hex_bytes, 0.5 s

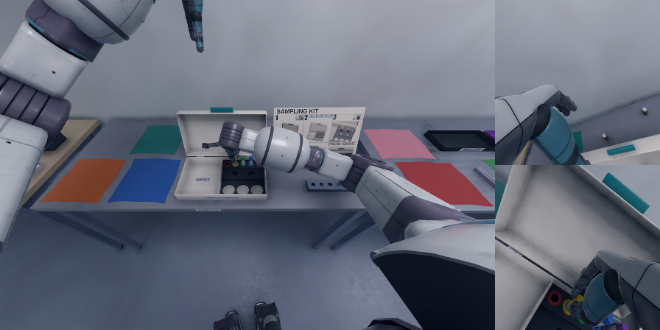R -67 588 543, 3 100 -1, 0 1 100, 8, tips 21 42 153, 30 69 154, 6 72 154. L -155 143 637, 0 100 -1, 24 -1 -97, 119, tips 22 14 152, 30 -130 154, 6 -130 154. Base. Head -14 50. Camera 673, 0 77 64, 100 0 0

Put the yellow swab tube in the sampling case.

8007FC7FC800800800E857F374882D8098718247FA865825800800800800800800000800800800800800800800800800800800800800800
